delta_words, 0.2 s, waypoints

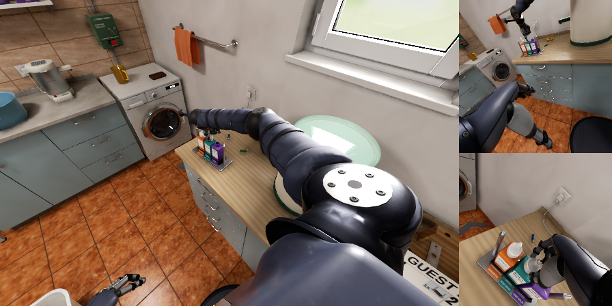R -103 618 695, -6 100 3, 47 0 88, 15, tips 8 25 125, 22 64 125, 6 44 69, -10 41 62, -21 40 56. L -262 629 18, 33 94 7, -7 10 -99, 96, tips 15 12 123, 21 -106 124, 4 -106 125, -13 -107 122, -28 -104 102. Base. Head -44 47. Camera 776, 0 73 68, 100 0 0

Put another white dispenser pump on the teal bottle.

R right 0 tipaway 0 close 14t511515496i495488496m500500499r500500500l500500500 L right 0 B500500500
